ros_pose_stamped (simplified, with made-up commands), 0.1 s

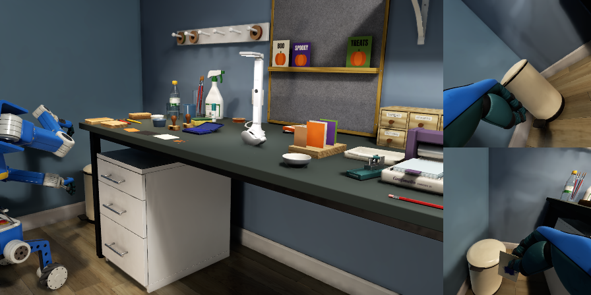R 647 173 639, 37 41 -83, 83 -54 10, 0, tips 16 41 124, 21 52 125, 5 53 125. L 623 124 305, 40 20 -89, -83 -34 -44, 0, tips 15 -41 124, 21 -51 125, 4 -49 125. Base. Camera -750 -1713 1034, 84 50 -21, 52 -86 1
right_pose: {position: {x: 0.6473, y: 0.1727, z: 0.6389}, orientation: {x: -0.834, y: -0.469, z: -0.275, w: 0.093}}
right_gripper: {position: 0.0000}
right_thumb: {thumb_x: 0.0155, thumb_y: 0.0415, thumb_z: 0.1241}
right_index: {index_x: 0.0210, index_y: 0.0525, index_z: 0.1250}
right_middle: {middle_x: 0.0045, middle_y: 0.0531, middle_z: 0.1248}
left_pose: {position: {x: 0.6226, y: 0.1241, z: 0.3046}, orientation: {x: -0.811, y: 0.539, z: -0.112, w: 0.200}}
left_gripper: {position: 0.0000}
left_thumb: {thumb_x: 0.0148, thumb_y: -0.0409, thumb_z: 0.1242}
left_index: {index_x: 0.0215, index_y: -0.0508, index_z: 0.1255}
left_middle: {middle_x: 0.0043, middle_y: -0.0495, middle_z: 0.1248}
base: {forward: 0.0000, left: 0.0000, turn_left: 0.000}

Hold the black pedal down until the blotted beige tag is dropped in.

right_pose: {position: {x: 0.6467, y: 0.1728, z: 0.6182}, orientation: {x: -0.834, y: -0.469, z: -0.275, w: 0.093}}
right_thumb: {thumb_x: 0.0169, thumb_y: 0.0517, thumb_z: 0.1200}
right_index: {index_x: 0.0205, index_y: 0.0469, index_z: 0.1229}
right_middle: {middle_x: 0.0041, middle_y: 0.0500, middle_z: 0.1232}
left_pose: {position: {x: 0.6221, y: 0.1247, z: 0.2839}, orientation: {x: -0.811, y: 0.539, z: -0.111, w: 0.201}}
left_thumb: {thumb_x: 0.0150, thumb_y: -0.0441, thumb_z: 0.1233}
left_index: {index_x: 0.0214, index_y: -0.0486, index_z: 0.1245}
left_middle: {middle_x: 0.0044, middle_y: -0.0494, middle_z: 0.1242}
